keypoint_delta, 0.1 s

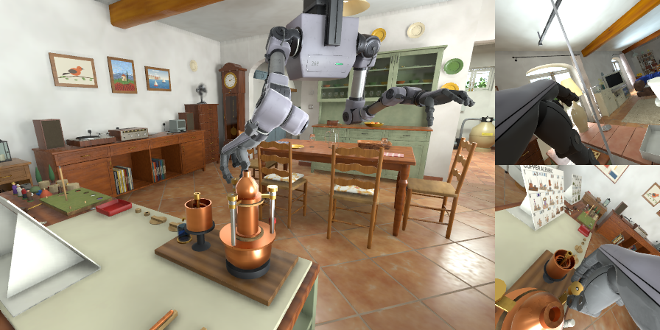R -37 204 644, 0 100 -1, -84 1 54, 21, tips 14 29 125, 22 64 125, 5 65 125, -12 42 57, -28 39 52. L 700 41 868, -9 71 -70, -31 65 69, 96, tips 15 12 123, 26 -105 124, 5 -106 125, -16 -106 122, -40 -102 103. Base. Camera 467, 0 25 97, 100 1 0

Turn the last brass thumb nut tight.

R500500500505500501495499502t500500500i500500500m500500499r500499500l500500501 L500500500500500500500500500 B500500500
